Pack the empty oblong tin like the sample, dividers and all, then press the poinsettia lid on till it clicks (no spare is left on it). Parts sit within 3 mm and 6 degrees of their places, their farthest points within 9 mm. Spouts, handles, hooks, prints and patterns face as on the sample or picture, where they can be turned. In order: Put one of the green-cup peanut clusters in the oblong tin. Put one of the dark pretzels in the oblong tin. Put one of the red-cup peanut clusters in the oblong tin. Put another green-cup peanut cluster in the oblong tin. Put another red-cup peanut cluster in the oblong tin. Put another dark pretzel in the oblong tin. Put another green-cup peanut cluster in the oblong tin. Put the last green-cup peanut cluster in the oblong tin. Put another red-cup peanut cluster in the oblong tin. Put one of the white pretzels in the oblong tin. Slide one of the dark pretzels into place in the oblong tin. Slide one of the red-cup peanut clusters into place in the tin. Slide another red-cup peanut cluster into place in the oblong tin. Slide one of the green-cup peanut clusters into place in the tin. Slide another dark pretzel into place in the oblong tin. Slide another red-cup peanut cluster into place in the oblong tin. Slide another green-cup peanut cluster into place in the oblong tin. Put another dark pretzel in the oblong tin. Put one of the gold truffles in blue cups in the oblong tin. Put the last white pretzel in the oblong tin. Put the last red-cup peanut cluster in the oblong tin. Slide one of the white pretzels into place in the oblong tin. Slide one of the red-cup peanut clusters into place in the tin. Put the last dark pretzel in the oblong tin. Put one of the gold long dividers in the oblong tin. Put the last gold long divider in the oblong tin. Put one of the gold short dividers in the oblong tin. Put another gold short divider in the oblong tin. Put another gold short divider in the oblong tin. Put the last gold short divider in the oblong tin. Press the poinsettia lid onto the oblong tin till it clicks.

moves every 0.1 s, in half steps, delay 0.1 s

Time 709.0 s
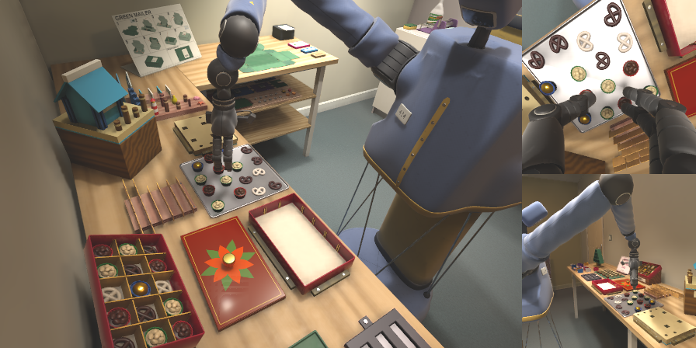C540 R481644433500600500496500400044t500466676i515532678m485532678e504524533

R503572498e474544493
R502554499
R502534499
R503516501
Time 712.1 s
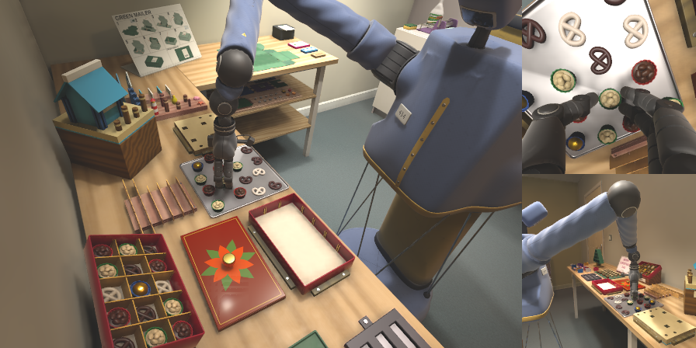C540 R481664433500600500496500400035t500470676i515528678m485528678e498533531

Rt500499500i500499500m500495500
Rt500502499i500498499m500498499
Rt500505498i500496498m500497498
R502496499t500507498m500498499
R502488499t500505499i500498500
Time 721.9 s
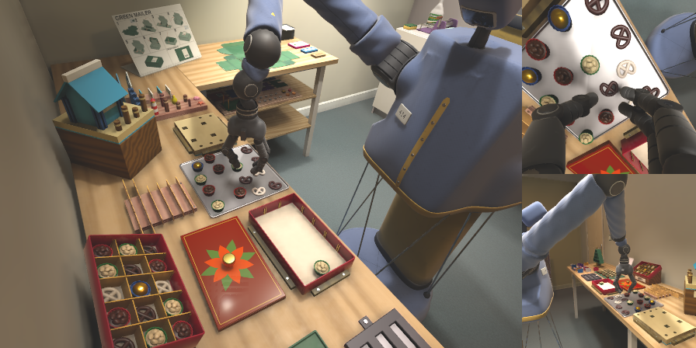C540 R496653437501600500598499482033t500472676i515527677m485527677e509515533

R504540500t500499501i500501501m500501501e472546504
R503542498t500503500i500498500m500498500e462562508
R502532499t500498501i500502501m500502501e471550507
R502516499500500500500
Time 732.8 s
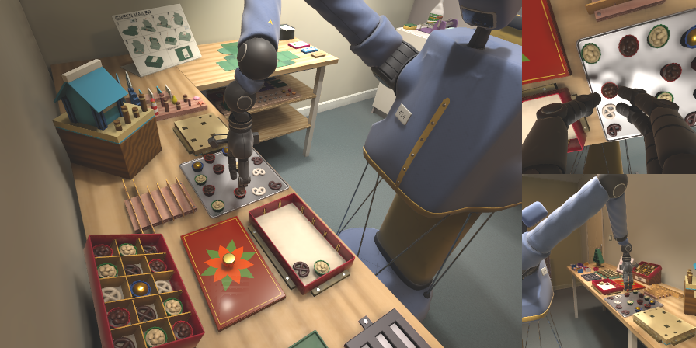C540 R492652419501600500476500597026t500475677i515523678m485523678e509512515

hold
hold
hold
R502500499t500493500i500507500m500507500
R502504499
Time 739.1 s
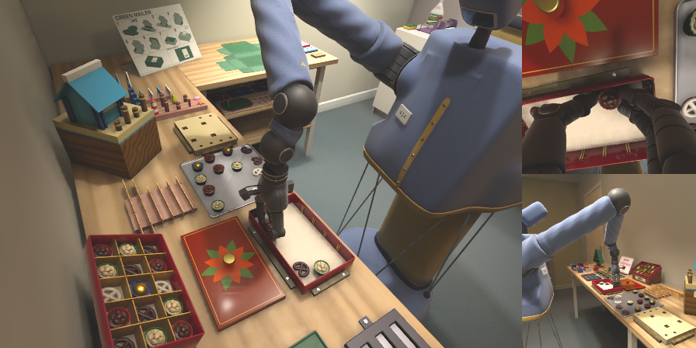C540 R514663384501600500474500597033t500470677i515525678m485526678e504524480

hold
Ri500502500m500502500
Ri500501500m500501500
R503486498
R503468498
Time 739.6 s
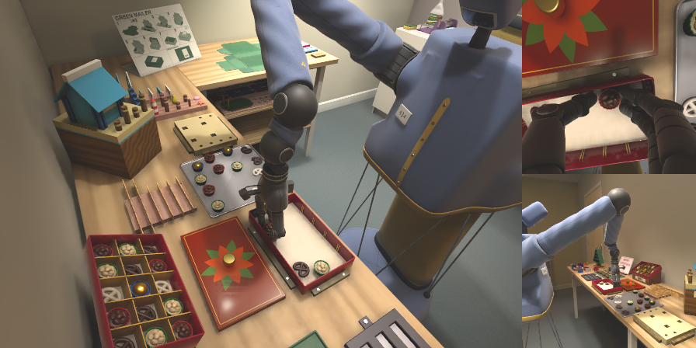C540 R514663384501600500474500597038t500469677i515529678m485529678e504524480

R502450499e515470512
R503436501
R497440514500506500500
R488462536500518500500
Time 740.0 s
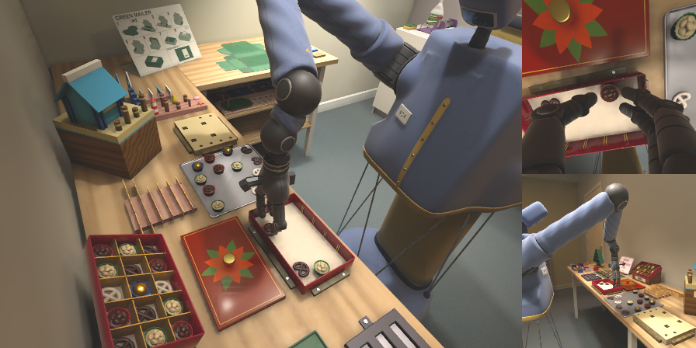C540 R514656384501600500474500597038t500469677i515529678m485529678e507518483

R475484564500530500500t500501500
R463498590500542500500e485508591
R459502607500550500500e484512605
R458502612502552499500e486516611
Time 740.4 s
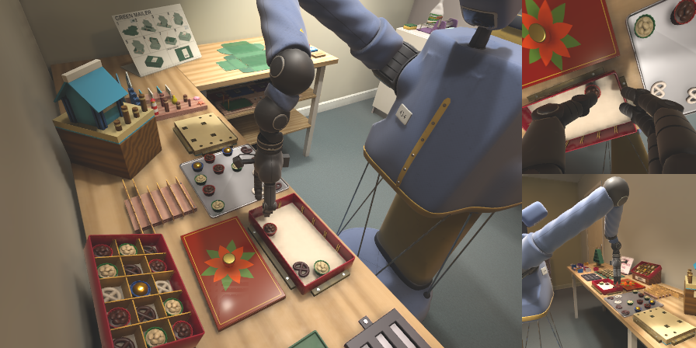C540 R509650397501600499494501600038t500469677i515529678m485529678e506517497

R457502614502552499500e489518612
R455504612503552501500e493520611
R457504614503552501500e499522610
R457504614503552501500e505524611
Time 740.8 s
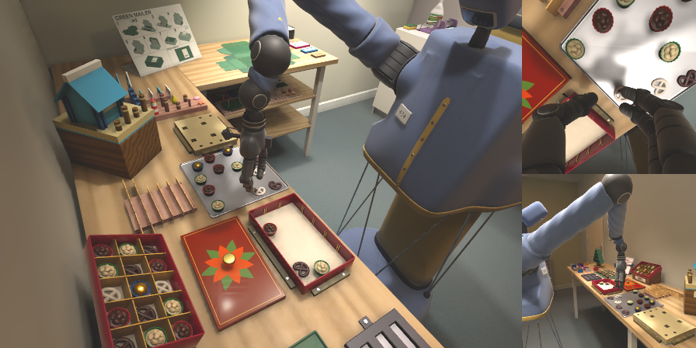C540 R501651418501600499527501596037t500469677i515529678m485529678e504520521

R456502609503552501500e508522609
R459500603503548501500e512520597
R469500582503538501500e511518576
R482500550501524502500e509514547
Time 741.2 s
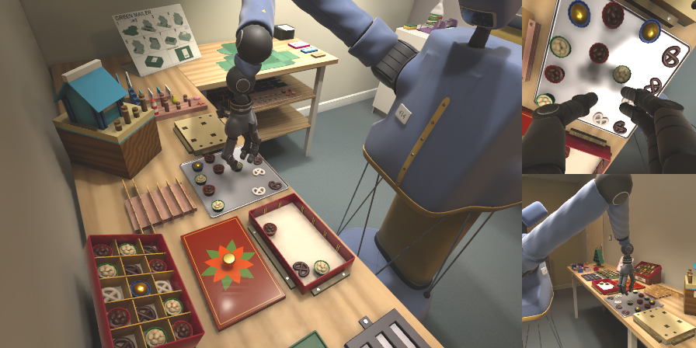C540 R491652444501600499563500577037t500470677i515529678m485529678e506524544

R492498522501512502500e503508519
Re500502504
R502498499502500499500
hold
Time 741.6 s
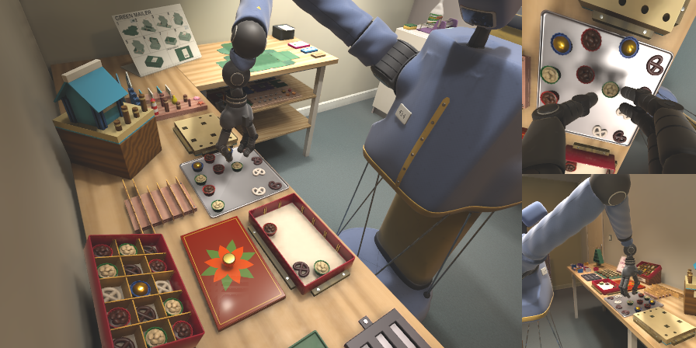C540 R488652451501600499572500569037t500470677i515529678m485529678e508526551

hold
hold
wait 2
R503498501t500499500i500501500m500501500
R503504501
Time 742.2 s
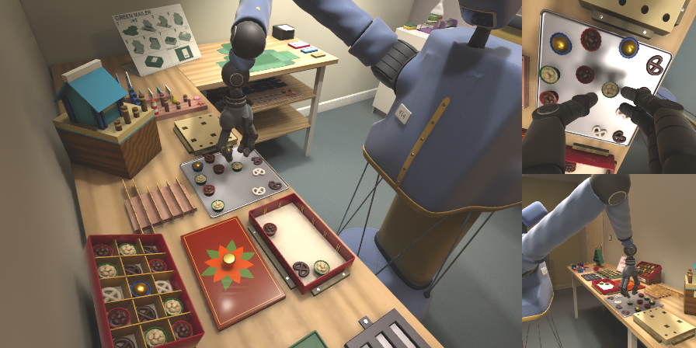C540 R488652451501600499572499569037t500470677i515529678m485529678e508526551

R504518502
R503532501t500499500i500501500
R501542502
R502544499
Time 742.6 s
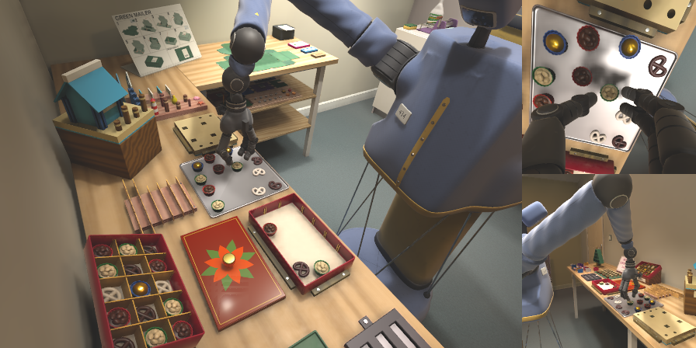C540 R488657451502600500572499569039t500468677i515530678m485530678e506528550

R502534499
R503516498
R503504498
hold
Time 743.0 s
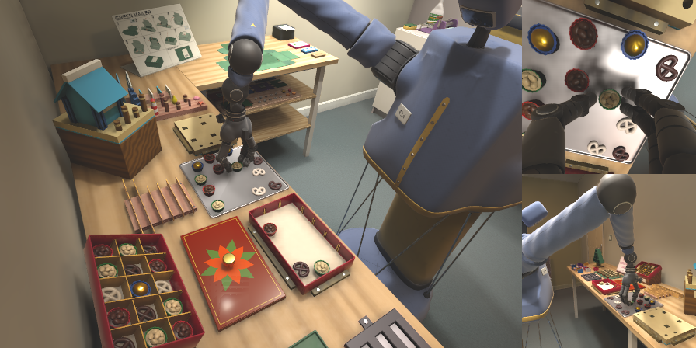C540 R488664452502600500572499569040t500468677i515530678m485530678e504532549

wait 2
Rt500506500i500495500m500494500
hold
Rt500506500i500495500m500494500
Rt500500499i500499500m500499500
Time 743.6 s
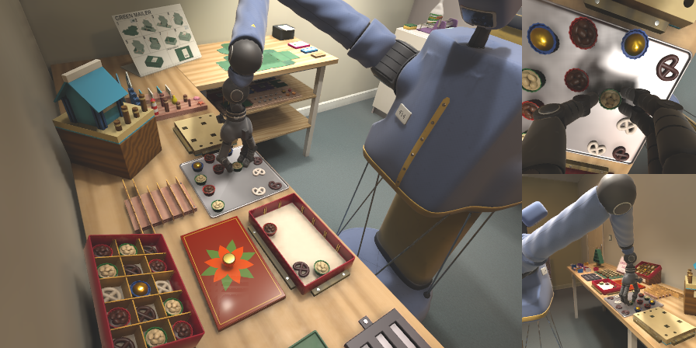C540 R488664451501600499572499569033t500472677i515527678m485527679e503533549

Rt500504498i500498499m500497498
Rt500507498i500496499m500494498
R502492499t500508498i500495498
R502482499e507490503
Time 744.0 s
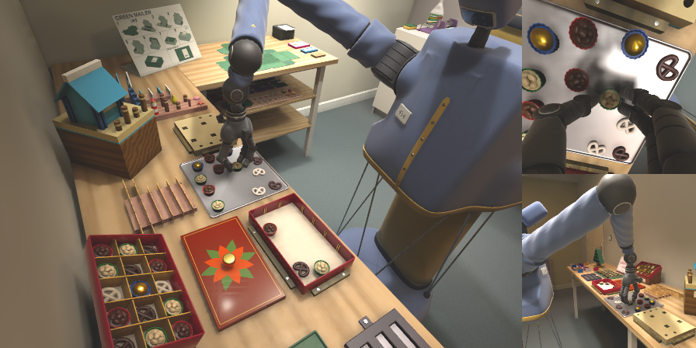C540 R488664451501600499572499569032t500472676i515527678m485526678e503533549

R502462499e513478506
R504436500i500496499e521470510
R510430489500502500500e519468504
R517448475500506500500
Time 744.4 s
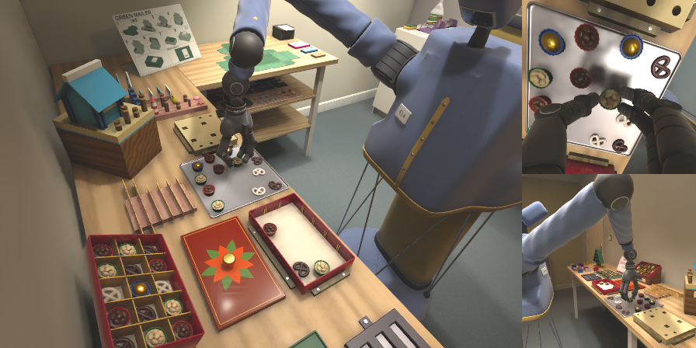C540 R488657452501600499572500569031t500473676i515526678m485526678e506528551

R530472447500512500500
R550492415500518500500
R566502396502524499500e477494401
R571504388500526500500e479494390
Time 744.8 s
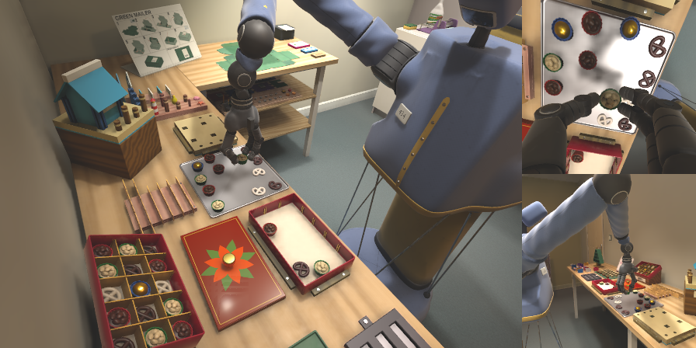C540 R494650441501600499577500563031t500473676i515526678m485526678e506524542

R571502385500528500500e481500389
R572504387500528500500e482506390
R569504389497526499500e488510389
R567504393497524499500e492510396
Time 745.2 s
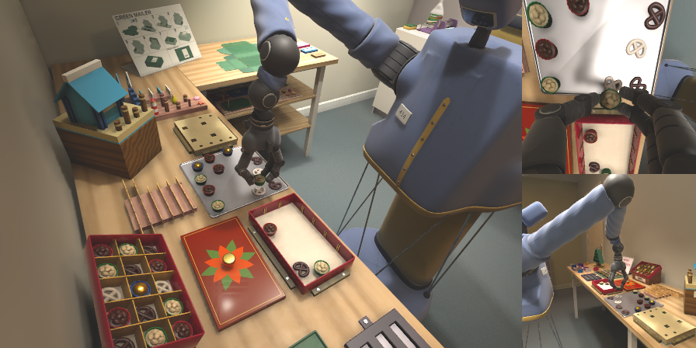C540 R506651421501600500587499549031t500473676i515526678m485526678e502523518

R556504414497520499500e495510418
R536502446499514498500
R517498475
R507498493
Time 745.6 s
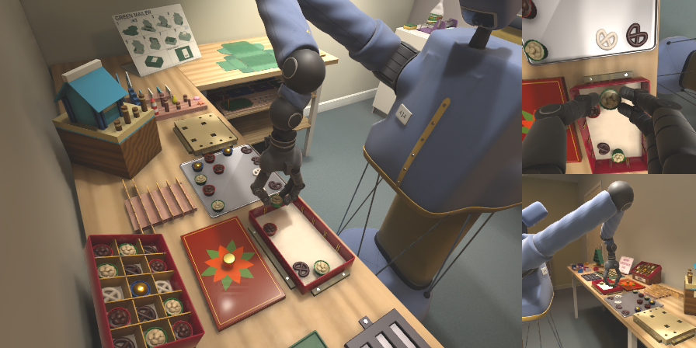C540 R519652400501600500594499533031t500473676i515526678m485526678e502523499

R503498498498500501500
hold
hold
hold
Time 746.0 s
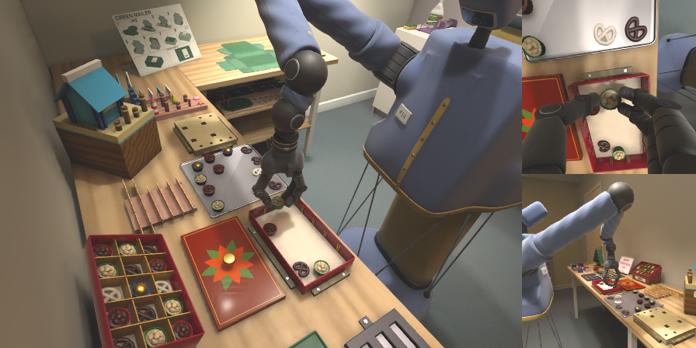C540 R520652399501600499594499533031t500473676i515526678m485526678e502524498

hold
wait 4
R501498502
hold
R502498499
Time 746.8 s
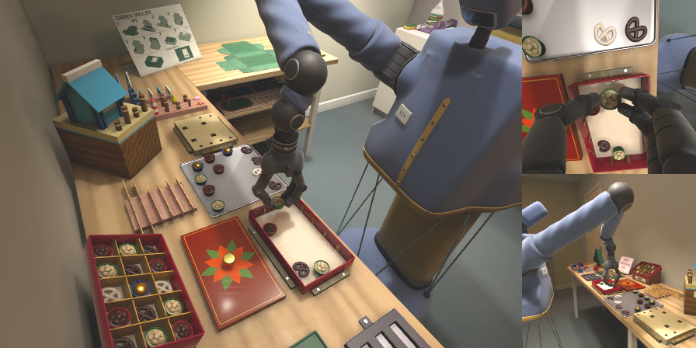C540 R519652399501600499594500533031t500473676i515526678m485526678e502524499

hold
hold
R502500499
R501504502
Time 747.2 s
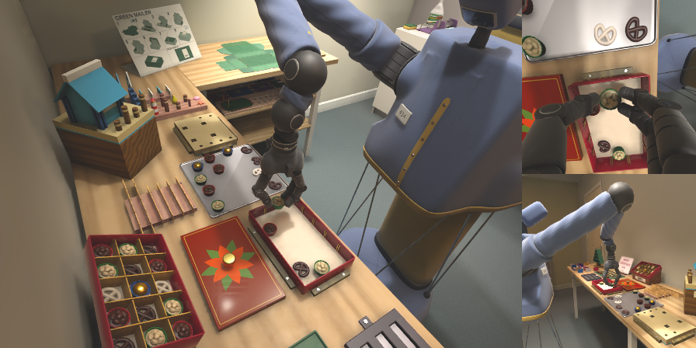C540 R519652399501600499594500533031t500473676i515526678m485526678e502524499

R501518502
R500532500
R500542500
R502544499
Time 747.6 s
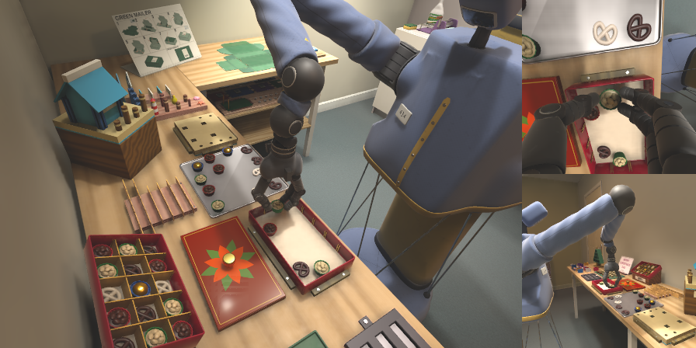C540 R519657400501600499594499533031t500473676i515526678m485526678e500526498

R502532499
R503516498500500500500
R503504498
hold
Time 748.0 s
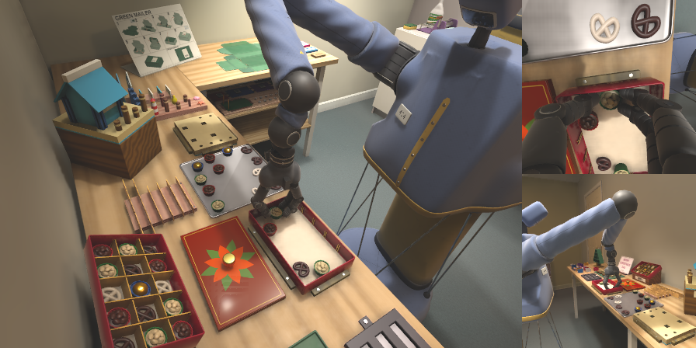C540 R519664400501600500594499533031t500473676i515526678m485526678e498531496

R502498499
hold
Rt500505499i500497499m500496499
Rt500502500i500499500m500499500
Rt500499500i500501500m500501500
Rt500498500i500502500m500502500
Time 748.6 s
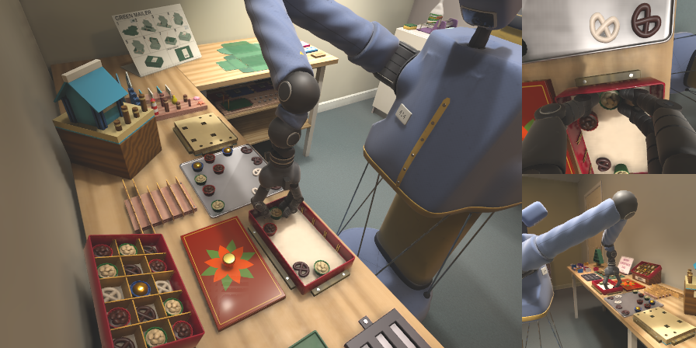C540 R519664400501600499594499533031t500472677i515526678m485526678e498531496

Ri500502500m500502500
hold
hold
R502496499t500499500
R502492499
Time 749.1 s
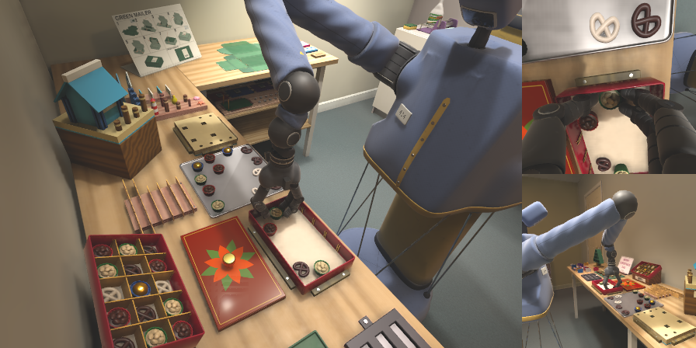C540 R519664400501600499594499533036t500471677i515529678m485528678e498531496

R503472498e509482506
R504450500e515468512
R501436502e517464520
R494436509e516468528
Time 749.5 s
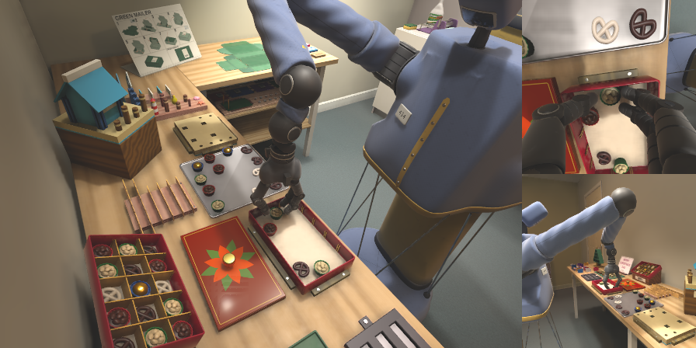C540 R519659400501600499594499533037t500470677i515529678m485528678e500527497

R472458530e509482547
R449482554e500498567
R427500575e495510584
R416502587e496512593
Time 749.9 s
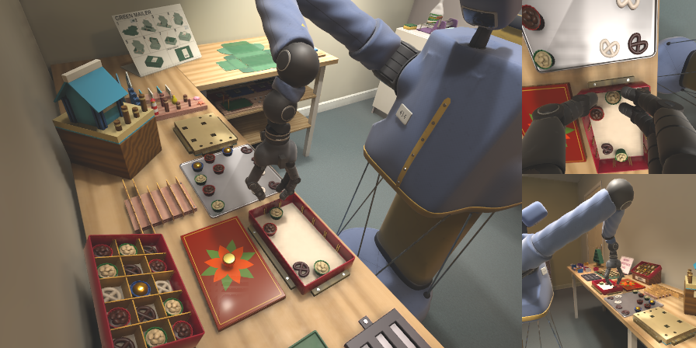C540 R513650406501600499594499533037t500470677i515529678m485528678e502523507

R412502592e498514594
R412502592501498502500e502516592
R411504591e505516585
R411504591e508516578
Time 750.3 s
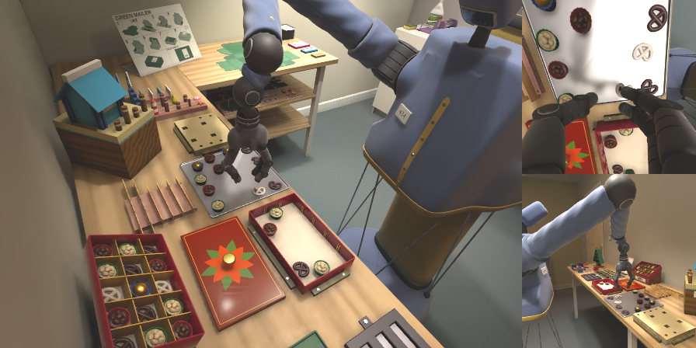C540 R498651422502600499594499533037t500470677i515529678m485528678e502525527

R414502588e508516571
R423502580e508514561
R446500556501498502500
R470498531
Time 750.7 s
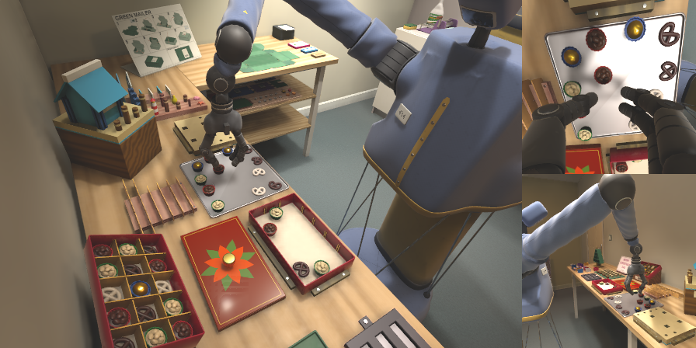C540 R477652443502600499594499534037t500470677i515529678m485528678e504528543

R489496509
R498498501
hold
hold
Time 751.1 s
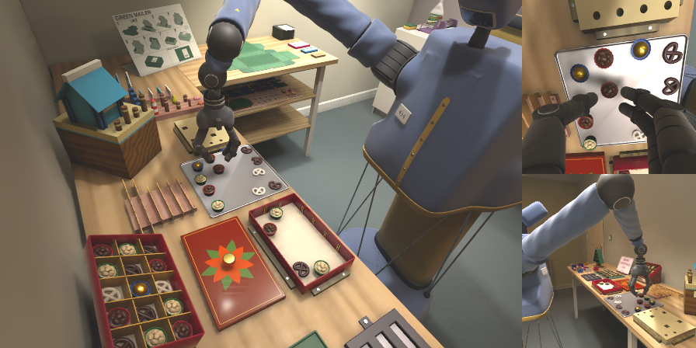C540 R473652447501600499594499535037t500470677i515529678m485528678e504529546

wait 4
R503496498
hold
R503496498
hold
hold
R502500499t500498500i500502500m500502500
R503504498
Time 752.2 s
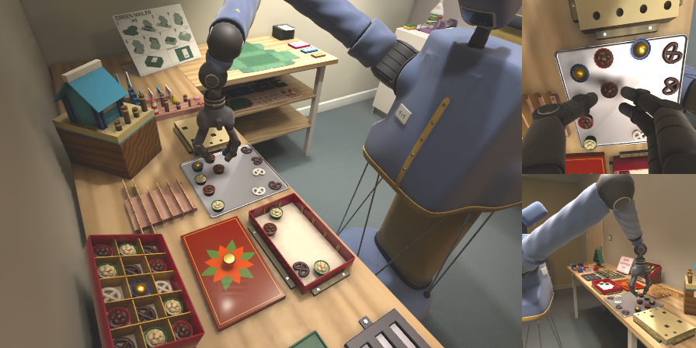C540 R473652447501600499594499535037t500470677i515529678m485528678e504528545

R503516498
R503530498
R502542499
R502546499
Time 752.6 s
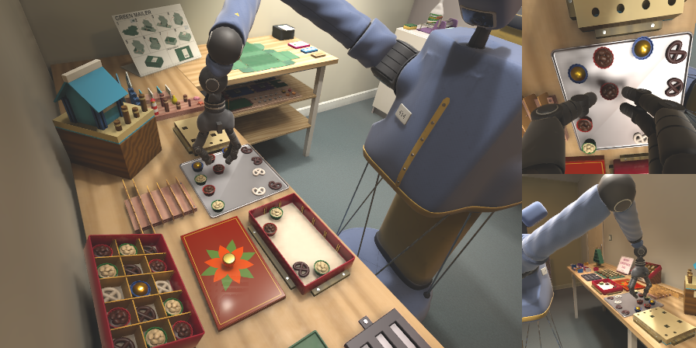C540 R473655447501600499594499535040t500468677i515530678m485530678e503531545

R502532499
R502516499e493510497
R502504499
hold
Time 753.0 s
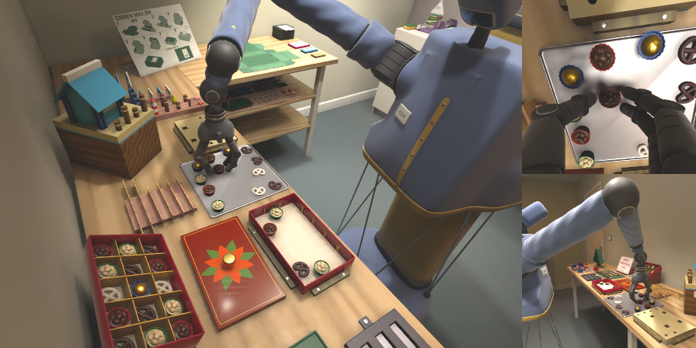C540 R473663447501600499594499535040t500468677i515531678m485530678e501535544

hold
hold
Rt500506500i500495500m500494500
hold
Rt500506500i500495500m500494500
